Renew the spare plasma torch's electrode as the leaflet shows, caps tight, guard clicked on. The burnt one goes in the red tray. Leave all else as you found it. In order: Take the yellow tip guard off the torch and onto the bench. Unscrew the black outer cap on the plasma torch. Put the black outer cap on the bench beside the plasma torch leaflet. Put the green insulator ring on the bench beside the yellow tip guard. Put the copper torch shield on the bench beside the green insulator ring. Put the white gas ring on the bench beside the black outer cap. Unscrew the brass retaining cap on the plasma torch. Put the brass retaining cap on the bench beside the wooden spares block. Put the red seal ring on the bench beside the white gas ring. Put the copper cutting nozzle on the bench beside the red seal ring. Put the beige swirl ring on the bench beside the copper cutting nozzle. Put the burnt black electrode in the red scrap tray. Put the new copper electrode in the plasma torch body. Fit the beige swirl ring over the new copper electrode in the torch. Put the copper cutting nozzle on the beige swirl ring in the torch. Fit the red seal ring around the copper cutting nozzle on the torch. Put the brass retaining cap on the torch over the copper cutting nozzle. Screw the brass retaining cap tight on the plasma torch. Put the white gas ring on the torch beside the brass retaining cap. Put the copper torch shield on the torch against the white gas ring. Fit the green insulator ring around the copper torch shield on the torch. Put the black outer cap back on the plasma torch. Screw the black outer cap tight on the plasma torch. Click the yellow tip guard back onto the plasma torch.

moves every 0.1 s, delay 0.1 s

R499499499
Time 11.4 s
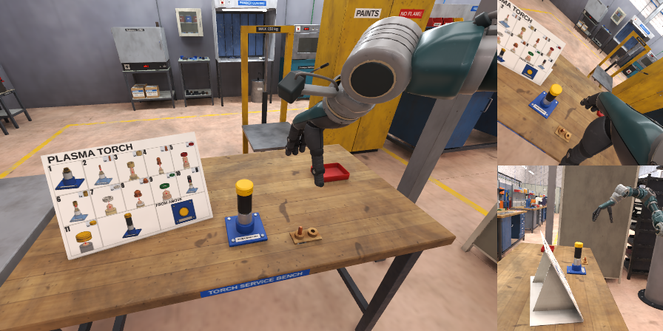C532 R528557342500600500473500596096t515488623i521606624m504606625r487607622l472604602e599507266 E485532

R499497499
R499493498e502494500
R499485498e502487500
R499478498e502481500
R499473499e501479499
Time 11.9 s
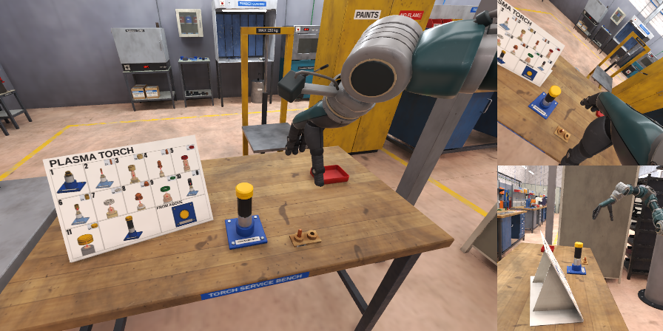C532 R528556342500600500473500596096t515488623i521606624m504606625r487607622l472604602e599508266 E485532

R499473499e501479499
R499476499e501480500
R499479498e502481500
R499479499e502481500
R499479499e502481500
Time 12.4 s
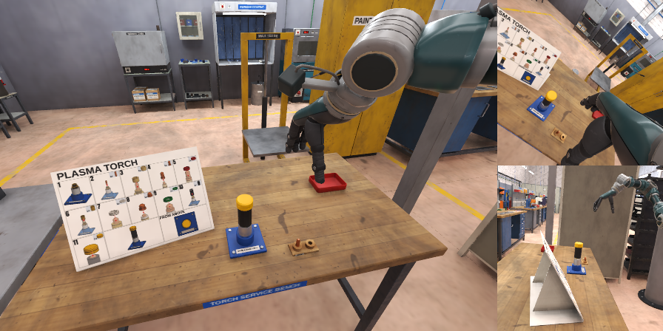C532 R528555342500600500473500596096t515488623i521606624m504606625r487607622l472604602e599507266 E485532

R499478499e502480500
R499478498e502480500
R499478498e502480500
R499478498e502480500
R499481498e502480500
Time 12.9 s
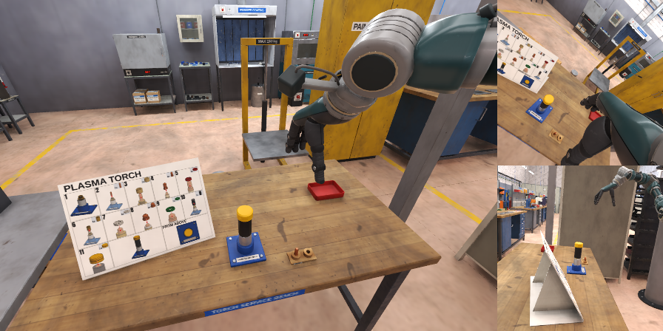C532 R528555342500600500473500596096t515488623i521606624m504606625r487607622l472604602e599506266 E485532

R499487499e502484501
hold
hold
hold
hold
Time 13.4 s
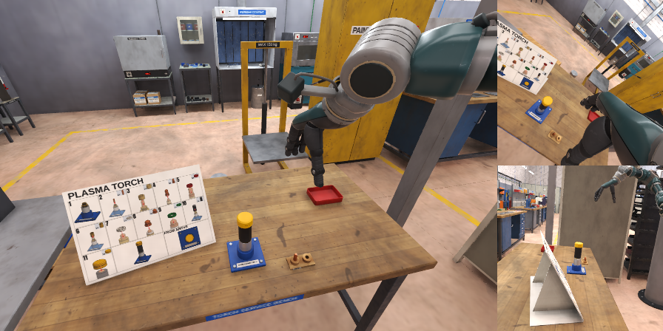C532 R528557342500600499473500596096t515488623i521606624m504606625r487607622l472604602e599507266 E485532

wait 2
R501499498
R505499499501501500500
R511500500501503501500
R516500501501505501500e509506492
R521501502501506501500e510507490
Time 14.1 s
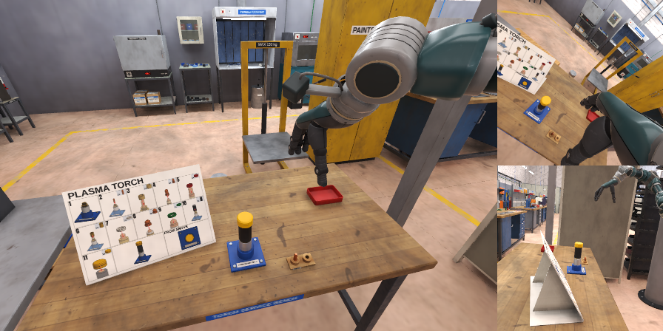C532 R531557343499600500475499597096t515488623i521606624m504606625r487607622l472604602e602508264 E485532

R525502502501507501500e513510488
R530504502501507502500e516515487
R533506502501508503500e518518485
R535509502501509503500e518521485
R535512500501509503500e518524485
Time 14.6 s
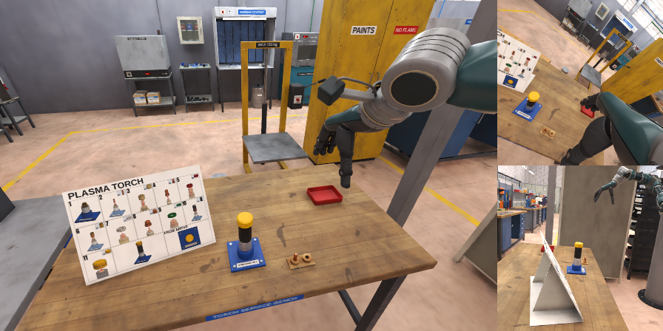C532 R546559345495600502488497599096t515488623i521606624m504606625r487607622l472604602e609516257 E485532

R533516500500509504500e519527486
R531520499500508505500
R527524499499507505500
R521528499498506505500e515534495
R515531499498505504500e514538499
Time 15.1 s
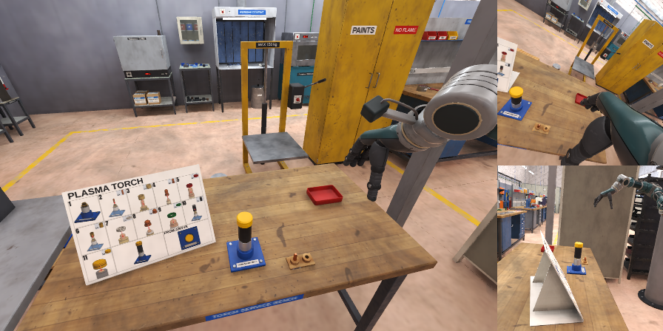C532 R561568345487599503502497600096t515488623i521606624m504606625r487607622l472604602e616528252 E485532

R508533500498503504500e512539502
R500534501497501504500e508536507
R492534502497500504500e505534511
R485533503498498503500e503534514
R479530504498497502500e501530517
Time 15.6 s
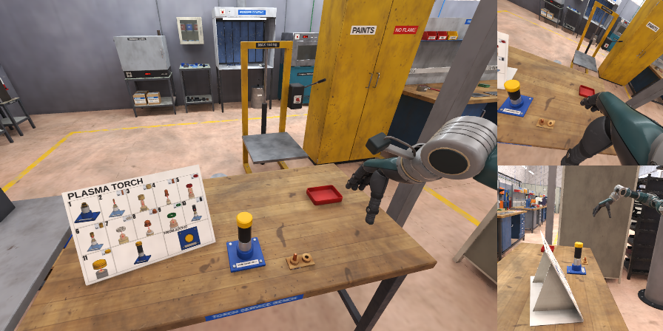C532 R563585346479598499506502600096t515488623i521606624m504606625r487607622l472604602e621547255 E485532

R474528504498495501500e498525522
R471526503499494499500e496520522
R469522503500493498500
R468519503500493497500e492514525
R468515502500493497500
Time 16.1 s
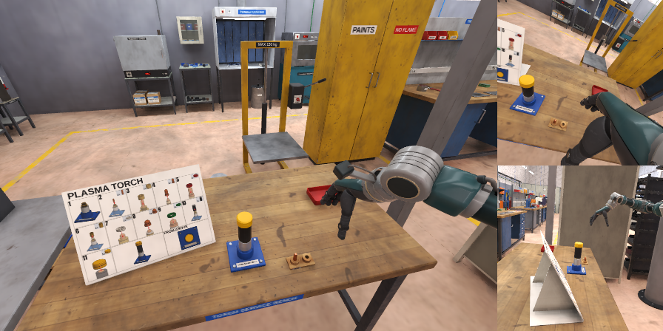C532 R551599348478598495497504600096t515488623i521606624m504606625r487607622l472604602e620560266 E485532

R469512502501492496500
R471510501502492495500e490509523
R474507501503493494500e491497521
R478504501503494494500e492487519
R481503500503494494500
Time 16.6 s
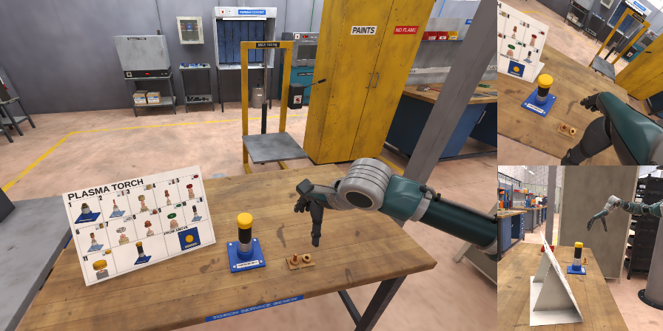C532 R535607350488599495483503599096t515488623i521606624m504606625r487607622l472604602e613564281 E485532

R484503500503494494500
R487503499502495495500
R490501500502497496500
R492500500502498496500
R494500499502498497500
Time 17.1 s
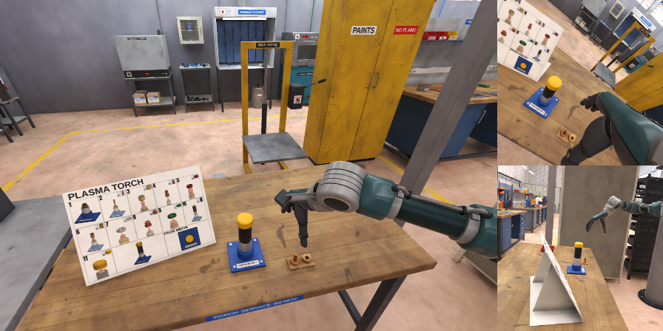C532 R529608351497600498475501597096t515488623i521606624m504606625r487607622l472604602e610564287 E485532

R496500499501498498500
hold
hold
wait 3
R498499497
hold
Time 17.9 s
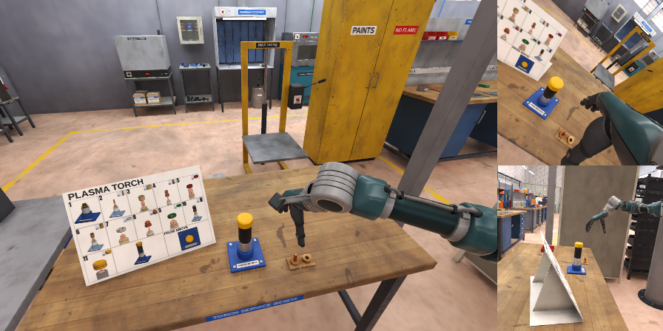C532 R528608351500600500473500596096t515488623i521606624m504606625r487607622l472604602e609564288 E485532

hold
hold
B501501500
B507506498
R499499499 B516516495
B528527491
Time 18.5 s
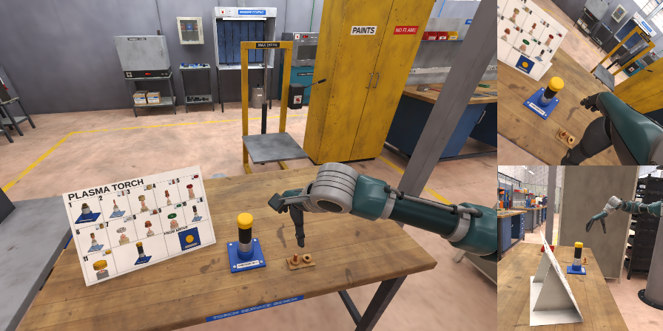C532 R527608351500600500473500596096t515488623i521606624m504606625r487607622l472604602e608564289 E485532

B537536489
B543541487
B545543486
B544541486
B539537488
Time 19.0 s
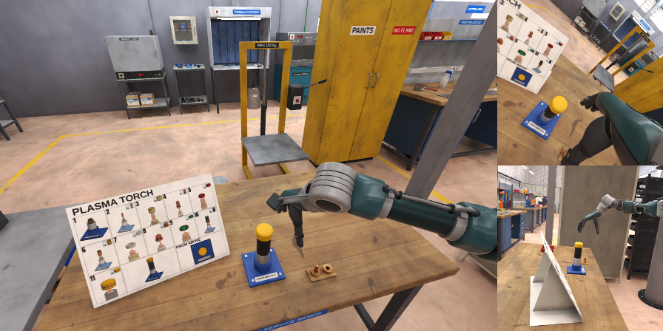C532 R528608351500600500473500596096t515488623i521606624m504606625r487607622l472604602e607564290 E485532

B531529491
B520520494
B509509497
hold
hold
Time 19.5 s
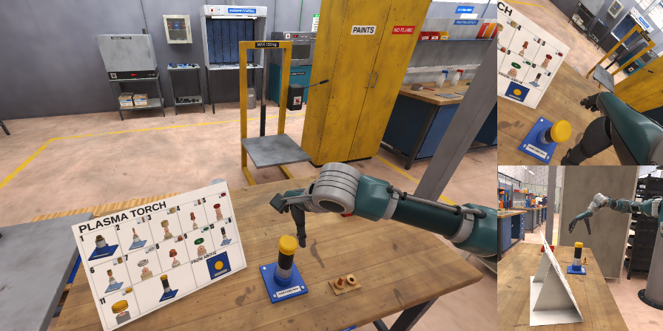C532 R529608350500600500473500596096t515488623i521606624m504606625r487607622l472604602e611564287 E485532

hold
hold
hold
hold
hold
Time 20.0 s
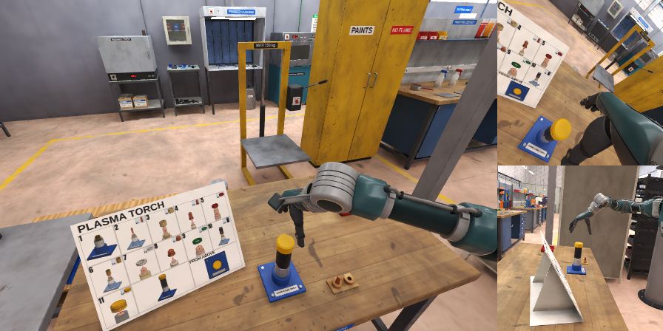C532 R528608351500600500473500596096t515488623i521606624m504606625r487607622l472604602e608564289 E485532

hold
E497507
E489529
E478557
E470578
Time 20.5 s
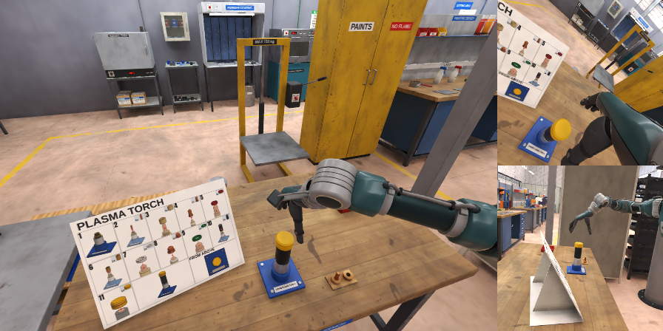C534 R526608351500600500472500596096t515488623i521606624m504606625r487607622l472604602e608564290 E484533

E470577
E478554
hold
hold
hold
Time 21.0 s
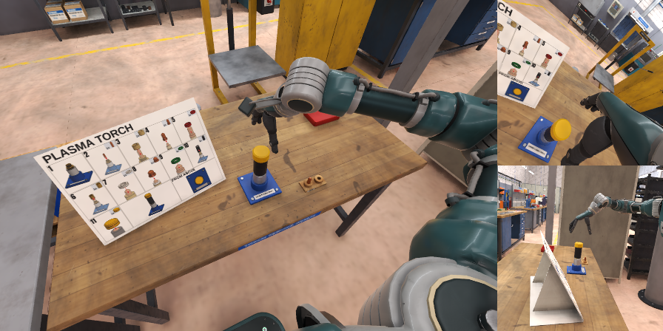C552 R510601357500600500460500592096t515488623i521606624m504606625r487607622l472604602e599557307 E477552

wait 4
Rr500499500
Ri501500500m501500500r500480501l501492504
Ri502500500m502500500r501448487l503463506
Rr502437457l507439486
Ri502500500r502457447l506446461
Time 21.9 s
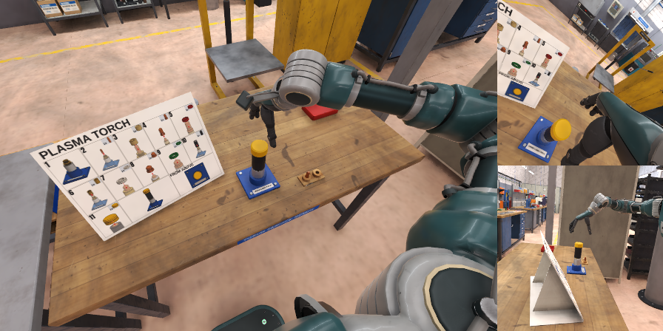C553 R510601357500600500459500591096t515488623i522605624m505606625r488569617l473580609e599556307 E476553

Rr502485460l505472455
Rr501499486l501496473
Rr500500498l500500491
R499501499t500502501i500494501m500497500r500500497l500501495
R498506498t500508501i500489501m500492500l500500496
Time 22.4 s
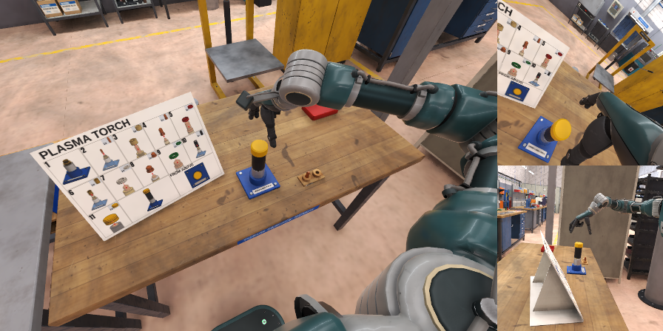C553 R510601357500600500459500591096t515488623i524605624m506606625r490540569l479539563e599557307 E476553

R497511498t500511501i500486501m500488500
R496515498t500512501i500488500m500488500
R497515498t500512500i500496500m500488500
R498511498t500505500i500496500m500495500
R499504498t500505500m500495500
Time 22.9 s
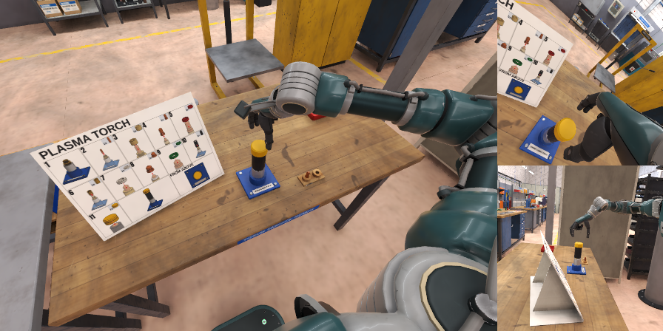C553 R508607357500600500459500591070t515504625i524589626m506590625r490540566l479539560e598558308 E476553

Rt500505500i500497500
R499500498t500517500i499492500m500492499r500501498l500500498
Rt500503500i500499500m500498500r500501500l500500499
Rt500497500i500501500m501501500l501500500
Rr500500501
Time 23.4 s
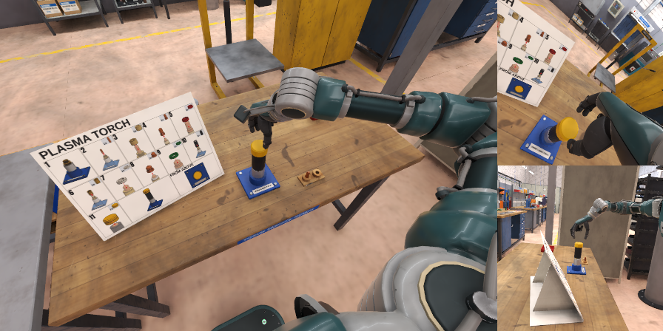C553 R508608357500600500459500591055t515514625i523583626m506584625r490541565l478539559e598559308 E476553

Rl500500501
hold
hold
R500506501500499499500
R500514502
R500522502
